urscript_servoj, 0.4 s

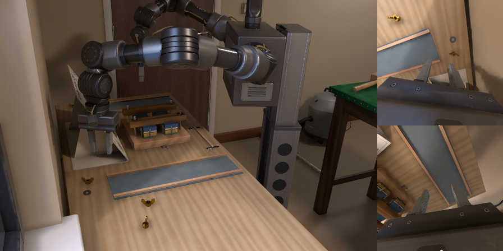R joints 118 28 -118 106 -70 20 -18, 519 -222 150, 0 0 -100, 5 -100 0, 56. L joints 116 44 -128 76 -76 23 18, 573 469 134, 0 0 -100, 98 -19 0, 40. Torso joints 718. Base. Camera 335 1434 661, -3 -91 -42, -100 2 2
servoj([2.0645, 0.4849, -2.0557, 1.8439, -1.2196, 0.3532, -0.3097]) # right
rq_move(125) # right
servoj([2.0320, 0.7693, -2.2417, 1.3277, -1.3220, 0.3977, 0.3100]) # left
rq_move(162) # left
set_torso([0.718])
set_base([0.000, 0.000, 0.0000])

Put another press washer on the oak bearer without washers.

servoj([2.0649, 0.4865, -2.0555, 1.8457, -1.2195, 0.3528, -0.3095]) # right
servoj([1.8589, 0.6859, -2.2946, 1.0221, -1.2140, 0.4645, 0.1529]) # left
set_base([0.000, 0.000, -0.0002])
